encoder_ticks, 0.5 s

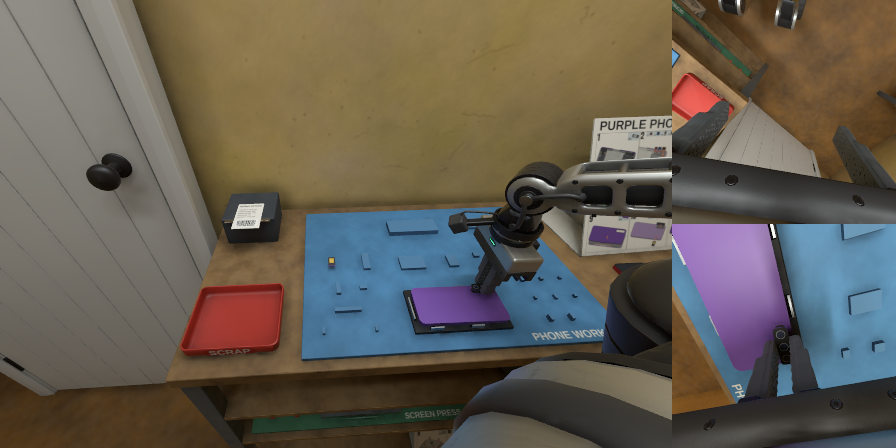R joints 67 111 -92 122 -96 66 -46, 230 -472 52, 1 0 -100, 84 -54 0, 14. L joints 115 47 -80 124 -59 102 -97, 300 150 306, 0 0 -100, 0 100 0, 110. Torso joints 413. Base. Head -35 39. Camera 110 -49 477, 63 -44 -64, -57 -82 0
2813,3312,1001,3434,961,2795,1529,14,3356,2577,1137,3461,1372,3213,940,110,413,0,0,2048,1650,2497

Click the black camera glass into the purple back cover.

2808,3304,994,3431,952,2785,1537,10,3355,2577,1136,3461,1372,3213,940,110,413,0,0,2048,1651,2497
